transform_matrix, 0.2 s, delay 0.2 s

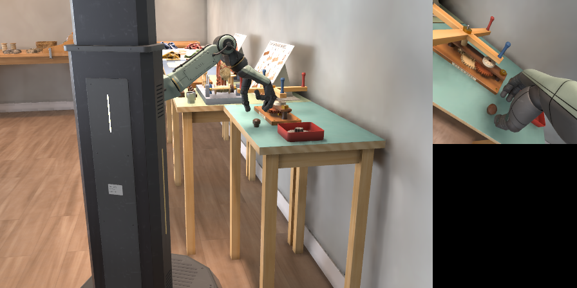R 324 -330 881, 0 -1 -100, 41 -91 1, 45, tips 20 24 149, 31 88 149, 8 88 150, -13 48 80. Base. Camera -1243 -601 1216, 92 25 -29, 26 -97 -1
matrix: 0.912 0.411 0.001 0.324 0.411 -0.912 -0.006 -0.330 -0.001 0.006 -1.000 0.881; gripper: 0.045; thumb: 0.020 0.024 0.149; index: 0.031 0.088 0.149; middle: 0.008 0.088 0.150; ring: -0.013 0.048 0.080
base: 0.000 0.000 0.000

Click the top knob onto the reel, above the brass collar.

matrix: 0.915 0.404 0.001 0.332 0.404 -0.915 0.003 -0.328 0.002 -0.003 -1.000 0.838
